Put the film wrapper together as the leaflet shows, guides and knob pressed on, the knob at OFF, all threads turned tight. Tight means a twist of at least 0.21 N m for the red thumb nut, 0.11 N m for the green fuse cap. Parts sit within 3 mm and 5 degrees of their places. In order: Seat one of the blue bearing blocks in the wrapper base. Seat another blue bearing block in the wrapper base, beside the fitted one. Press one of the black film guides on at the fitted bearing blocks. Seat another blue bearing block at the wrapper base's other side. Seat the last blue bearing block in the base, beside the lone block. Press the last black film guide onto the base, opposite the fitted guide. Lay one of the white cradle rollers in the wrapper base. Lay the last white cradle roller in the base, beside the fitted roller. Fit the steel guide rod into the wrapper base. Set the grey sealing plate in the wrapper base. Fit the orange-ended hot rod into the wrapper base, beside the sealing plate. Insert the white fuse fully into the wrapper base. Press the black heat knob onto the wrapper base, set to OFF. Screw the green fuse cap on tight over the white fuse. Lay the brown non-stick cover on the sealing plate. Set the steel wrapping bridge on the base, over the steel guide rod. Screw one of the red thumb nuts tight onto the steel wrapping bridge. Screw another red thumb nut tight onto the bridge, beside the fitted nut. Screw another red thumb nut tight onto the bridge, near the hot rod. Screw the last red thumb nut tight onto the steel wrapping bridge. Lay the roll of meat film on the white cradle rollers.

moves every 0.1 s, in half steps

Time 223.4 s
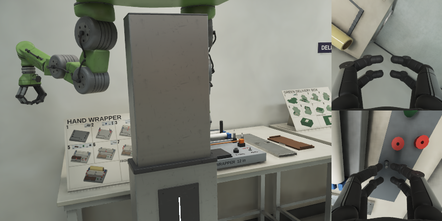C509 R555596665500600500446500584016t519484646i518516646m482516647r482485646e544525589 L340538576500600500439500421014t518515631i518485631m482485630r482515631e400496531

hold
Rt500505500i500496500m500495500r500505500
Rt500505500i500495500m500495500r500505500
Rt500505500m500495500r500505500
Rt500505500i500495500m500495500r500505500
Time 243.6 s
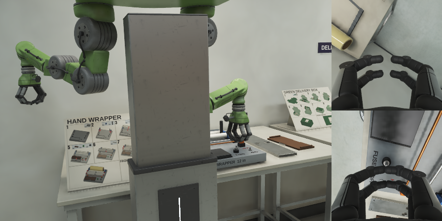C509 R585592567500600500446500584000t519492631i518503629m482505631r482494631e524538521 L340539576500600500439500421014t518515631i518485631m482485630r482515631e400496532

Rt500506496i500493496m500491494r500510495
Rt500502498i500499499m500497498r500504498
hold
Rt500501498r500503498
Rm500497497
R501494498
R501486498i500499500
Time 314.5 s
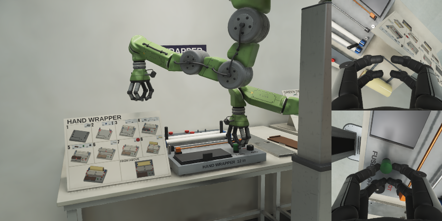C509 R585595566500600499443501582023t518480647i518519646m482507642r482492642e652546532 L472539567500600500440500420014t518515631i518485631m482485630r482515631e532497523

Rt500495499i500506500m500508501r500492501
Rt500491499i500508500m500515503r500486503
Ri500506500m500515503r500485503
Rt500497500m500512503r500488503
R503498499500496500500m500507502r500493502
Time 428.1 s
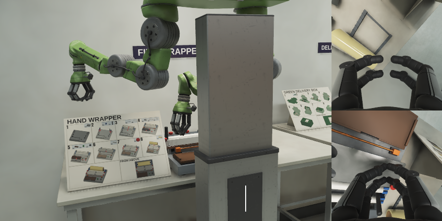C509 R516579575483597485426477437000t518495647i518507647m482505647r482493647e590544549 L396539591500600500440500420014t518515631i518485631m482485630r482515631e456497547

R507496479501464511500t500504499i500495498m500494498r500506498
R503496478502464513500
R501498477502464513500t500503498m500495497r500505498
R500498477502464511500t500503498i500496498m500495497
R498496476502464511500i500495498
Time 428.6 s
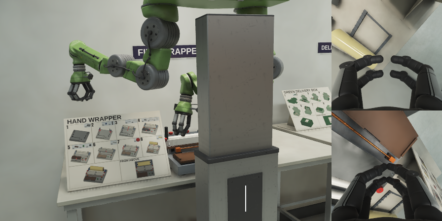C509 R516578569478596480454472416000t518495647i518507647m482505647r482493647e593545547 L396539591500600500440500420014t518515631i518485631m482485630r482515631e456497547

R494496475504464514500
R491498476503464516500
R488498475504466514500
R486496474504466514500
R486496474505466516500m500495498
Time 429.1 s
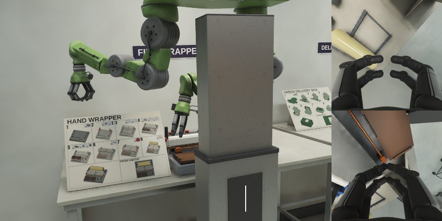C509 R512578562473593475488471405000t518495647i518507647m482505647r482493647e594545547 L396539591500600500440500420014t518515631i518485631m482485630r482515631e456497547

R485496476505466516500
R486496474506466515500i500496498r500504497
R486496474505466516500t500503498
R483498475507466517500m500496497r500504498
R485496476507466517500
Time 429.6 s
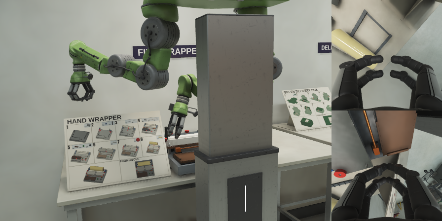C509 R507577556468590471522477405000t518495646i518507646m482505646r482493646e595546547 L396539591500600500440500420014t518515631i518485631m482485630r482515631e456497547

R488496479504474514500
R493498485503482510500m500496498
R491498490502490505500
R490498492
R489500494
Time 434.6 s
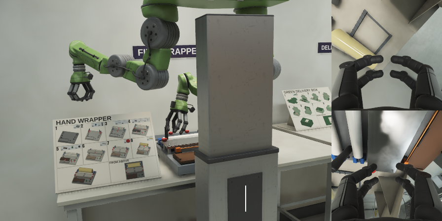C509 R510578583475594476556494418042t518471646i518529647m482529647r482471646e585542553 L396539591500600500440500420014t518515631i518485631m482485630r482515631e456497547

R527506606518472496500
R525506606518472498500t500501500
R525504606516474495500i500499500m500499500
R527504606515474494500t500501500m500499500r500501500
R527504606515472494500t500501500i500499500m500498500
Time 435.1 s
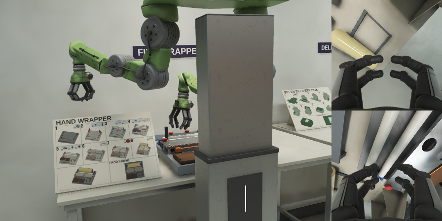C509 R516579609482597483573501432039t518472646i518528647m482528647r482472646e577537566 L396539591500600500440500420014t518515631i518485631m482485630r482515631e456497547

R525506606515472494500m500499500
R525506606515472494500
R526504604515472494500
R526504604515472493500
R525504606513472492500
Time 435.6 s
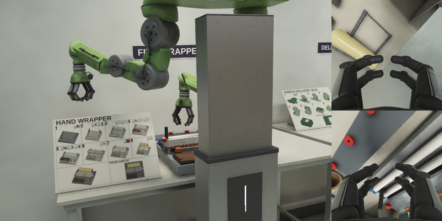C509 R523581640492599491590503456038t518473646i518527647m482527647r482473646e571530582 L396539591500600500440500420014t518515631i518485631m482485630r482515631e456497547

R527504606513472492500
R526508604513472492500
R522520590511476493500e484464560 Le497502503
R516530571508482494500
R510538539507490498500
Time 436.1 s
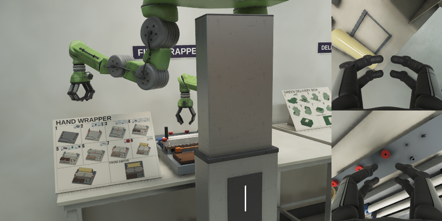C509 R529586666500600498597499477038t518473646i518527647m482527647r482473646e566521598 L396538591500600500440500420014t518515631i518485631m482485630r482515631e456497547

R504538514
R503524499
hold
hold
hold
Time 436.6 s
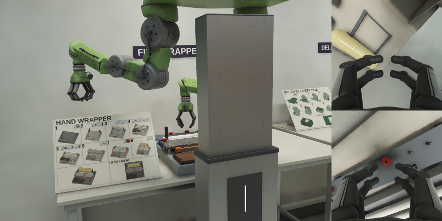C509 R530591668500600500598500479038t518473646i518527647m482527647r482473646e566522599 L396538591500600500440500420014t518515631i518485631m482485630r482515631e456497547

hold
hold
hold
hold
R503498499500498500500
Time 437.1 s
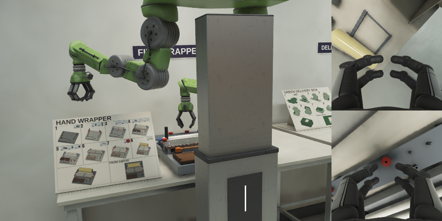C509 R530591668500600500598500479038t518473646i518527647m482527647r482473646e566522599 L396539591500600500440500420014t518515631i518485631m482485630r482515631e456497547

hold
R503504499
R503516499
R503526499
R501530498
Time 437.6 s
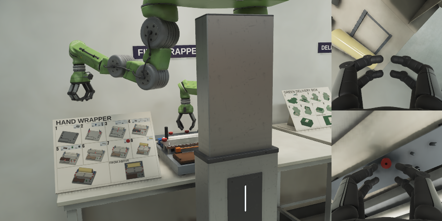C509 R530595668500600500598500480038t518473646i518527647m482527647r482473646e565523600 L396539591500600500440500420014t518515631i518485631m482485630r482515631e456497547

R501528498
R503524499
R503514499
R503506497
hold
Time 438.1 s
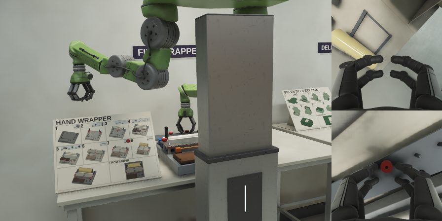C509 R529600668500600500598500480038t518473646i518527647m482527647r482473646e565524600 L396539591500600500440500420014t518515631i518485631m482485630r482515631e456497547

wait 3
Rt500502500i500497500m500497500r500502500
Rt500505500i500494500m500495500r500505500
hold
Rt500505500i500494500m500495500r500504500
Rt500505500i500494500m500495500r500504500
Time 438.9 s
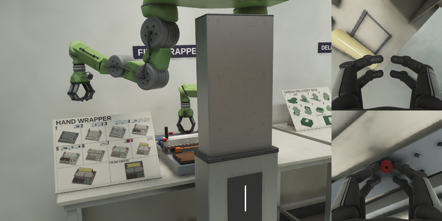C509 R529600668500600500598500480027t518478646i518521647m482522647r482478646e565524600 L396539591500600500440500420014t518515631i518485631m482485630r482515631e456497547

Rt500505500i500494500m500495500r500504500
Rt500499500i500499499m500495500r500504500
Rt500499500m500495500r500504500
Rm500495500r500504500
Rm500495500r500504500
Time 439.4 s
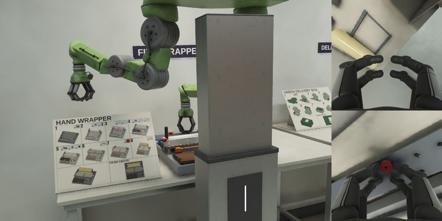C509 R529600668500600500598500480025t518479647i518520646m482514647r482484646e565524600 L396539591500600500440500420014t518515631i518485631m482485630r482515631e456497547

Rm500495500r500504500
Ri500501500m500495500r500504500
Rm500495500r500504500
Rm500495500r500505500
Rm500495500r500505500
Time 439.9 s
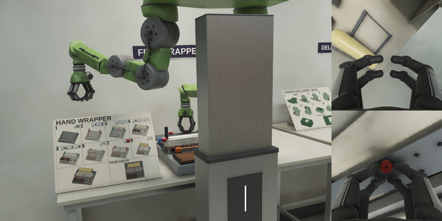C509 R529600668500600500598500480026t518479647i518521646m482507647r482489646e565524600 L396539591500600500440500420014t518515631i518485631m482485630r482515631e456497547

Rm500496500r500505500
Rr500505500
Rt500501500r500501500
Rt500510497i500487496m500486493r500512494
Rt500503499i500498500m500498499r500503499
Rt500502499i500497499m500495498r500504498
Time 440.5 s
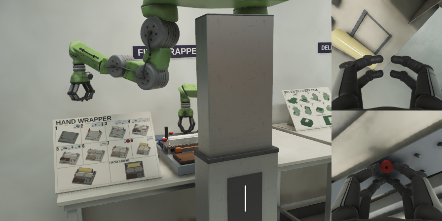C509 R529600668500600500598500480022t518481646i518519646m482505647r482493646e565524600 L396539591500600500440500420014t518515631i518485631m482485630r482515631e456497547

Rt500510496i500486495m500484492r500516492
Rt500519492i500473488m500472483r500527484
Rt500522490i500469485m500468479r500532480
hold
R503490499
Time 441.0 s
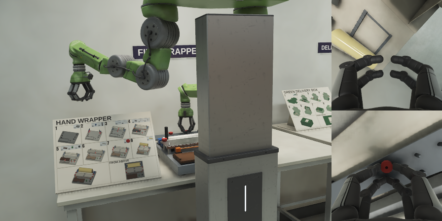C509 R529600668500600500598500480020t518482646i518518646m482504646r482494646e565524600 L396539591500600500440500420014t518515631i518485631m482485630r482515631e456497547

R503482499
R503472499
R503466499
R503466499
R503474497
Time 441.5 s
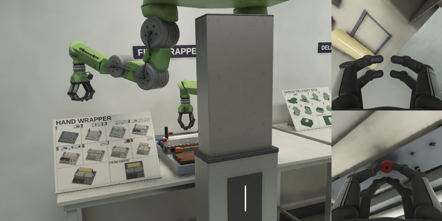C509 R529594668500600500598500480020t518482646i518518646m482504646r482494646e566523599 L396539591500600500440500420014t518515631i518485631m482485630r482515631e456497547

R503484499
hold
hold
hold
R500492481500494500500
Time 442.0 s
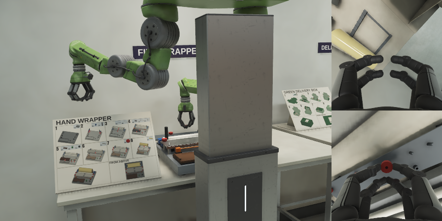C509 R529592668500600500598500480020t518482646i518518646m482504646r482494646e566522600 L396539591500600500440500420014t518515631i518485631m482485630r482515631e456497547

R496486461500484500500
R492488438500474500500
R489488422500466500500
R487490413500462500500
R485490413500462500500
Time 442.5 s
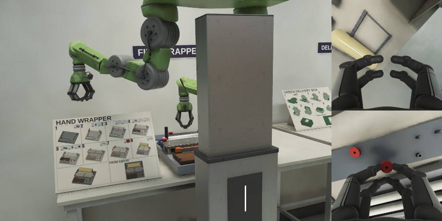C509 R526589652500600501600500504020t518482646i518518646m482504646r482494646e568528586 L396539591500600500440500420014t518515631i518485631m482485630r482515631e456497547

R485492413498462499500
R487492415498462499500
R487492415498462499500
R485492413498462499500
R485490413498462499500
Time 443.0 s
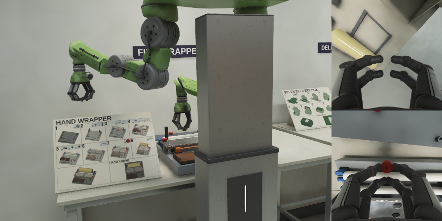C509 R522586629500600501592500539020t518482646i518518646m482504646r482494646e573531570 L396539591500600500440500420014t518515631i518485631m482485630r482515631e456497547

R485490413497462501500
R485492413497462501500
R487492413500464500500
R487490415500464500500
R485490415498462499500
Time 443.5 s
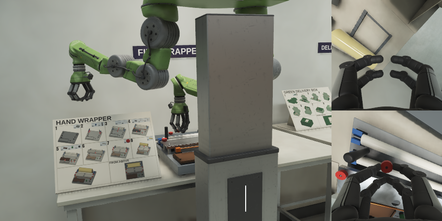C509 R518584606500600501574499568020t518482646i518518646m482504646r482494646e579532558 L396539591500600500440500420014t518515631i518485631m482485630r482515631e456497547

R485492415498462499500
R487492415500462500500
R487490413499462502500
R485490413497462501500
R485490415498462499500
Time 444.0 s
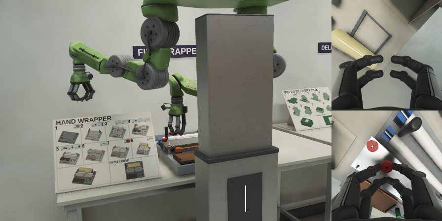C509 R514582585499600501548499588020t518482646i518518646m482504646r482494646e584531552 L396539591500600500440500420014t518515631i518485631m482485630r482515631e456497547

R486492417500464500500
R488494424500468500500
R492498438497474501500
R495510465497484501500
R500520487
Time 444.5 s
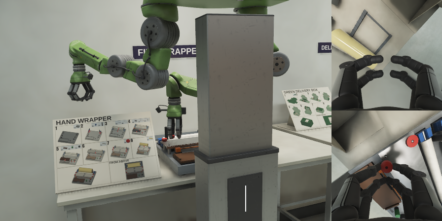C509 R510581566499600501520499598020t518482646i518518646m482504646r482494646e585531549 L396539591500600500440500420014t518515631i518485631m482485630r482515631e456497547

R503514499
hold
R503500499
hold
hold
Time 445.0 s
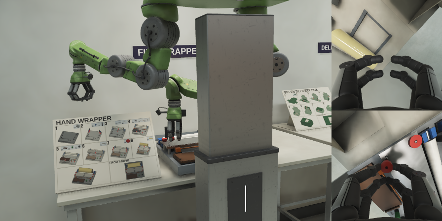C509 R510584566499600501520500598020t518482646i518518646m482504646r482494646e585532549 L396539591500600500440500420014t518515631i518485631m482485630r482515631e456497547

hold
hold
R494502500
R487504502
R487504502
R491504501
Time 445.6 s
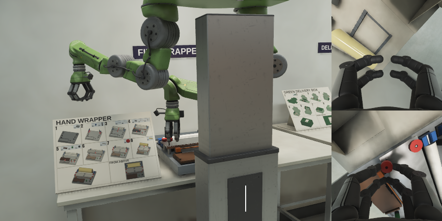C509 R507585566499600501520500598020t518482646i518518646m482504646r482494646e583532550 L396539591500600500440500420014t518515631i518485631m482485630r482515631e456497547

R496504501
R503506499
R504506499t500520491i500469484
R503504499
R503504499
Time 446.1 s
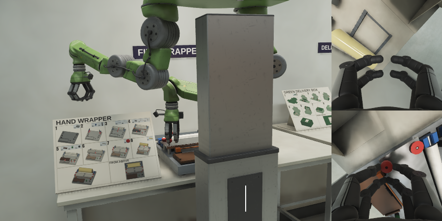C509 R507586566499600501520500598020t518482646i518518646m482504646r482494646e582533550 L396538591500600500440500420014t518515631i518485631m482485630r482515631e456497547

R503504499
R503502499
hold
hold
R503508499
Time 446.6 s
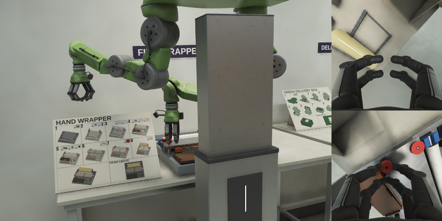C509 R507587566499600501520500598020t518482646i518518646m482504646r482494646e583533550 L396539591500600500440500420014t518515631i518485631m482485630r482515631e456497547

R503514499
R503510499
R503502497500504500500
R502502494500522500500
R501502492500544500500
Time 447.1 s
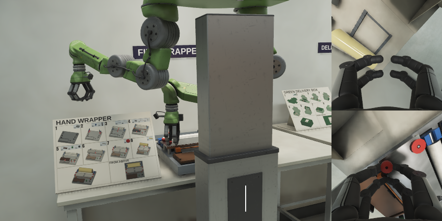C509 R507588566499600501531500595020t518483645i518518646m482504646r482494646e583534550 L396539591500600500440500420014t518515631i518485631m482485630r482515631e456497547

R498502487500572500500
R494502485500594500500
R492502487500604500500
R489502488500604500500
R488502492500606500500
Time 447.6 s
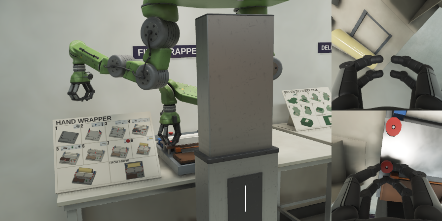C509 R504588563500600502592500539020t518483645i518518646m482504646r482494646e580537550 L396539591500600500440500420014t518515631i518485631m482485630r482515631e456497547

R487502494500606500500
R486502497500606500500
R487502502498606499500
R488502504498606499500
R489502507500606500500
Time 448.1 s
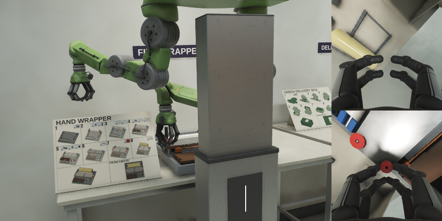C509 R500589564501600501584499446020t518483645i518518646m482504646r482494646e575540551 L396539591500600500440500420014t518515631i518485631m482485630r482515631e456497547

R490502509500606500500
R492502510500606500500
R495502513500606500500
R499502515499606502500
R503502516499606502500
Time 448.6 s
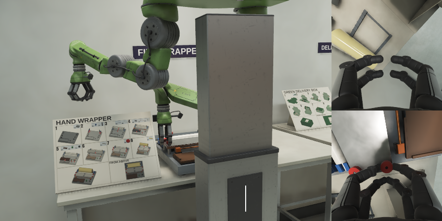C509 R498589567501600499504499400020t518482645i518518645m482504646r482494646e571542552 L396539591500600500440500420014t518515631i518485631m482485630r482515631e456497547

R506502515500608500500
R508502513500608500500
R511502512500606500500
R515502511500606500500
R516502510500606500500
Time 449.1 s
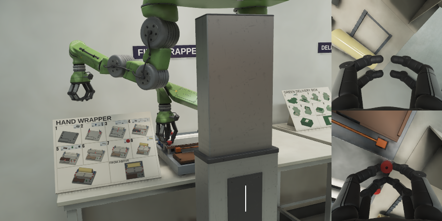C509 R500589571501600499420500440020t518482646i518518645m482504646r482494646e571545553 L396539591500600500440500420014t518515631i518485631m482485630r482515631e456497547

R517502506500606500500
R520502503502606501500
R521502501502608501500
R520504496500606500500
R519504494500606500500
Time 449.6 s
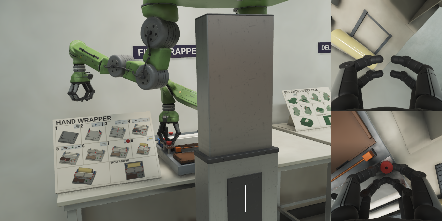C509 R504589572499600499405500531019t518482645i518518645m482504646r482494646e575548553 L396539591500600500440500420014t518515631i518485631m482485630r482515631e456497547

R518502491500604500500
R516502491500586500500
R511502491500562500500
R506502494500534500500
hold
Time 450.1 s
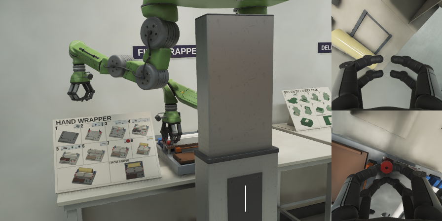C509 R506589570499600499437500578020t518482645i518518645m482504646r482494646e578550552 L396539591500600500440500420014t518515631i518485631m482485630r482515631e456497547

hold
Rt500515494i500476489m500476486r500524487
Rt500505498i500491497m500491496r500509496
Rt500499500i500501500m500501500r500499500
Rt500499500i500501500m500501500r500499500
Rt500498500i500501500m500501500r500499500
R504502499t500498500i500501500m500502499r500498499
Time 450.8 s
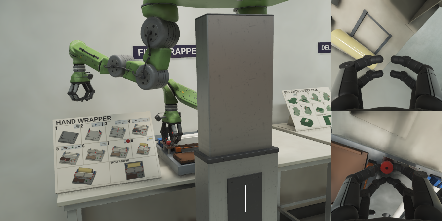C509 R506589570499600499437500578025t518480646i518521646m482506647r482491647e578550552 L396539591500600500440500420014t518515631i518485631m482485630r482515631e456497547

Rt500494500i500505500m500506499r500493499
Rt500489501i500512501m500517500r500483500
Rt500492501m500520501r500483501
Rt500496501i500506501r500487501
Rt500501500i500499500m500509500
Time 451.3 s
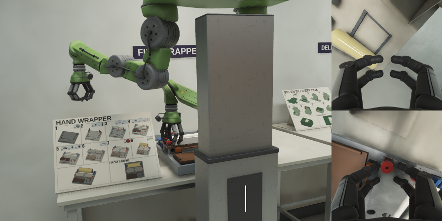C509 R506589570499600499437500578045t518471647i518531647m482525647r482474647e578550552 L396538591500600500440500420014t518515631i518485631m482485630r482515631e456497547

hold
R503498499502496501500i500497500
R499498502502478501500i500498500
R497496503500456500500
R492496506498428499500
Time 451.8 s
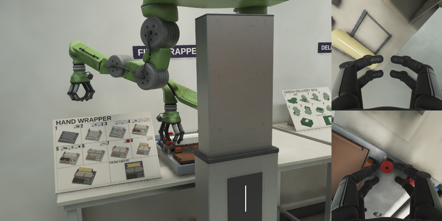C509 R505589571499600499421500562040t518472646i518528647m482527647r482473647e577550552 L396539591500600500440500420014t518515631i518485631m482485630r482515631e456497547

R490496505500408500500
R488494504500398500500
R487494502500396500500
R485496499500394500500
R485498495500394500500
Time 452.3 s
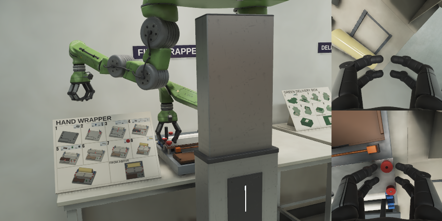C509 R502588572500600499402500482040t518472646i518528647m482527647r482473647e573547553 L396539591500600500440500420014t518515631i518485631m482485630r482515631e456497547

R488498492500394500500
R491498490499396502500
R492500487499396502500
R494500485500396500500
R497498484500394500500
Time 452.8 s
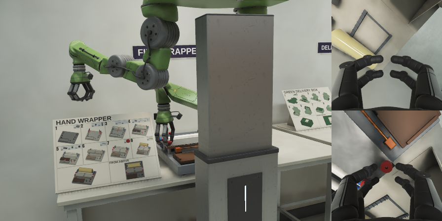C509 R498588569501600499468499405040t518472646i518528647m482527647r482473647e571544553 L396539591500600500440500420014t518515631i518485631m482485630r482515631e456497547

R499498483500396500500
R502500482500396500500
R506498483500394500500
R510498484500394500500
R511498485500396500500
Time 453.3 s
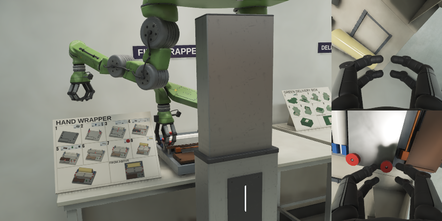C509 R499588565502600500552499415040t518472646i518528647m482527647r482473647e572541551 L396539591500600500440500420014t518515631i518485631m482485630r482515631e456497547

R513500486500396500500
R516500491500396500500
R517500493500396500500
R518500496500396500500
R520498498500396500500
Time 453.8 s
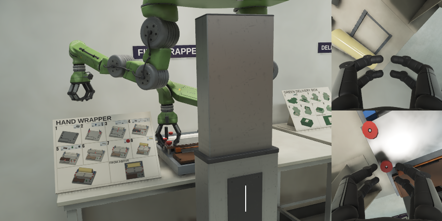C509 R503588563501600501600499504040t518472646i518528647m482527647r482473647e577539550 L396539591500600500440500420014t518515631i518485631m482485630r482515631e456497547

R518498502500394500500
R518500504500394500500
R516500508500396500500
R513498511500396500500
R511498512500396500500
